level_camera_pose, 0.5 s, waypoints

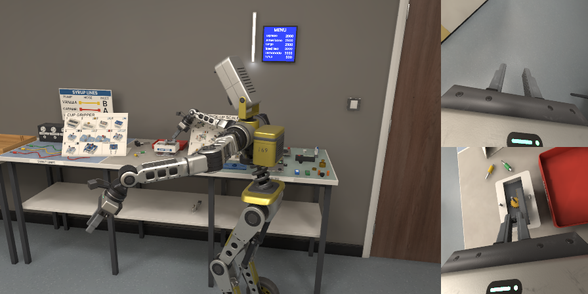R -302 606 2236, -64 77 -1, 16 14 98, 11. L -422 583 1017, -60 78 -18, -29 -1 96, 34. Base. Camera 1591, 0 29 96, 100 -1 0
R424651809436577499516514598011 L395646504440578482471499596034 B500500500

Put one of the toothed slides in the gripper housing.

R424654809436576500517514598000
